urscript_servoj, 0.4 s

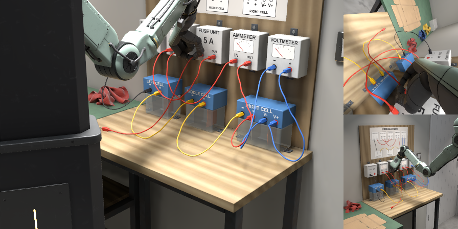R joints 55 38 88 17 -99 -96, 498 -540 259, 0 -61 -79, 78 49 -37, 0, tips 23 46 128, 25 61 130, 8 53 82, -14 49 74. Torso joints 757. Base. Camera -955 -41 592, 91 -26 -33, -27 -96 0
servoj([0.9589, 0.6678, 1.5313, 0.2892, -1.7334, -1.6797])
rq_move(255)
set_thumb([0.023, 0.046, 0.128])
set_index([0.025, 0.061, 0.130])
set_middle([0.008, 0.053, 0.082])
set_ring([-0.014, 0.049, 0.074])
set_torso([0.757])
set_base([0.000, 0.000, 0.0000])

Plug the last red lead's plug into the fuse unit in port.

servoj([0.9599, 0.7041, 1.4550, 0.2876, -1.6951, -1.6921])
set_thumb([0.026, 0.070, 0.114])
set_index([0.030, 0.040, 0.115])
set_middle([0.008, 0.053, 0.077])
set_ring([-0.014, 0.050, 0.069])
set_base([0.000, 0.000, -0.0001])
